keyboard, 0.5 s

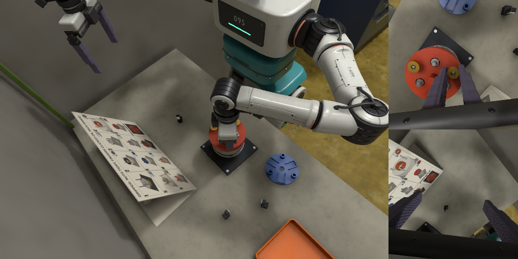R -381 504 606, 0 100 0, 23 0 97, 128. L 0 714 355, 0 100 1, -8 1 -100, 23. Base. Camera 866, -14 86 49, 99 16 0

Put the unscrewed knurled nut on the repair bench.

L> r1 q53 x23
